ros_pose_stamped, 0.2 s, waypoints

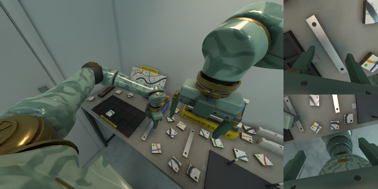R 347 24 308, 0 0 -100, 0 -100 0, 110. L 437 193 64, -2 1 -100, -60 -80 0, 64. Base. Head 36 39. Camera 128 50 547, 63 45 -63, 58 -81 0
right_pose: {position: {x: 0.3475, y: 0.0244, z: 0.3083}, orientation: {x: 1.000, y: 0.000, z: -0.002, w: 0.002}}
right_gripper: {position: 0.1100}
left_pose: {position: {x: 0.4374, y: 0.1933, z: 0.0644}, orientation: {x: -0.948, y: 0.317, z: 0.010, w: 0.001}}
left_gripper: {position: 0.0640}
base: {forward: 0.0000, left: 0.0000, turn_left: 0.000}
head: {pan: 0.621, tilt: 0.683}

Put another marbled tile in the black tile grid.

right_pose: {position: {x: 0.3467, y: 0.0238, z: 0.3087}, orientation: {x: 1.000, y: 0.000, z: -0.001, w: 0.000}}
left_pose: {position: {x: 0.4550, y: 0.1333, z: 0.0609}, orientation: {x: -0.974, y: 0.225, z: 0.006, w: -0.003}}
base: {forward: 0.0002, left: 0.0006, turn_left: 0.000}
